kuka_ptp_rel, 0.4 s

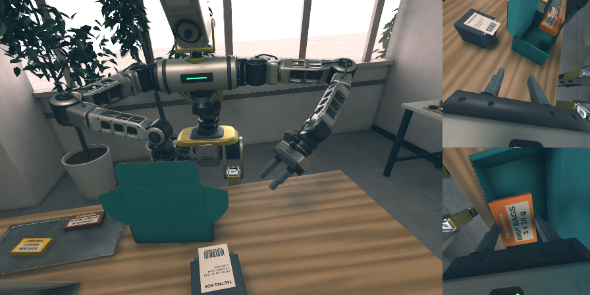R joints 84 31 -101 111 -100 79 -9, 374 -85 123, 0 0 -100, 100 1 0, 73. L joints 83 83 -109 117 -53 33 -68, 384 223 159, 27 -72 -65, -94 -35 0, 50. Torso joints 468. Base. Camera 943 115 584, -88 -5 -48, -2 100 -6

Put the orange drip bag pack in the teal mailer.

R: PTP_REL {A1 -4.25, A2 -2.60, A3 -2.06, A4 -5.35, A5 -3.85, A6 -3.36, A7 -1.43}
R: GRIP(70.1)
L: PTP_REL {A1 0.00, A2 -0.08, A3 0.01, A4 -0.08, A5 0.01, A6 0.02, A7 0.03}
